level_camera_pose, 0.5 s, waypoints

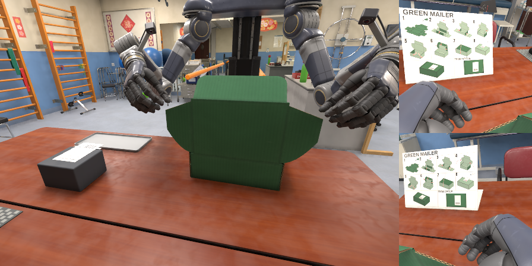R -100 109 498, 68 71 -20, -28 0 -96, 30, tips 15 24 125, 21 70 125, 4 70 125, -12 70 121, -27 72 110. L 271 112 389, -68 71 19, 27 0 96, 33, tips 15 -22 124, 21 -71 125, 4 -70 125, -12 -71 121, -27 -72 109. Base. Camera 1052, -1 38 93, 100 2 0
R475527374568571480472500404030t500500500i500500500m500500500r500500500l500500500 L568528347432571519527500596033t500500500i500500500m500500500r500500500l500500500 B500500500

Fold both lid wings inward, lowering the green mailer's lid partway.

R482535372568571480472500404012t500509500i500489500m500490500r500492500l500490500 L561535349432571519527500596018t500493500i500508500m500510500r500508500l500509500
